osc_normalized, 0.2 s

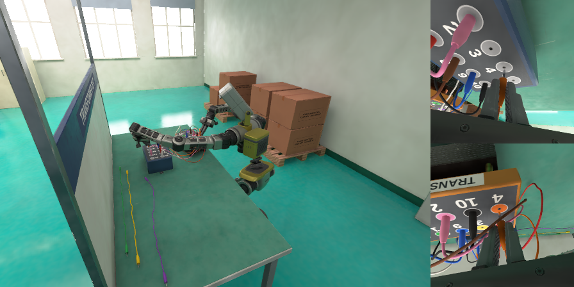R 323 165 171, 0 66 -75, -100 0 0, 10. L 493 529 147, 29 -49 -82, 87 50 0, 10. Base. Camera -777 1205 858, 60 -66 -46, -73 -68 2

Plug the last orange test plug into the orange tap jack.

[-0.002, 0.005, -0.026, 0.000, 0.000, 0.000, 1.00, -0.004, 0.001, -0.029, 0.000, 0.000, 0.000, 1.00, 0.000, 0.000, 0.000]
